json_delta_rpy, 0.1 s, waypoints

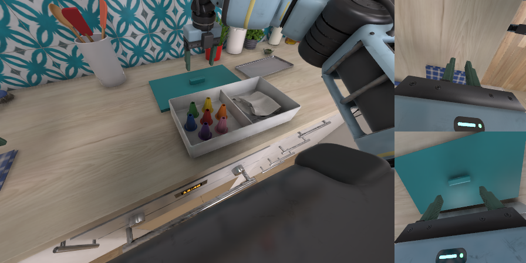R 663 -247 1005, 14 0 -99, 2 -100 0, 86. L 462 255 1037, 0 1 -100, -100 1 0, 24. Base. Head -24 52. Camera 204 -31 1236, 57 -25 -78, -41 -91 0

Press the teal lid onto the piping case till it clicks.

{"right": {"position": {"x": 22.3, "y": 1.0, "z": -65.0}, "rotation": {"roll": 0.0, "pitch": -0.2, "yaw": 0.0}}, "left": {"position": {"x": -0.6, "y": 0.7, "z": -0.5}, "rotation": {"roll": -0.3, "pitch": 0.2, "yaw": 0.5}}, "base": {"forward": 0.0, "left": 0.1, "turn_left": 0.0}, "head": {"pan": 1.0, "tilt": -0.2}}
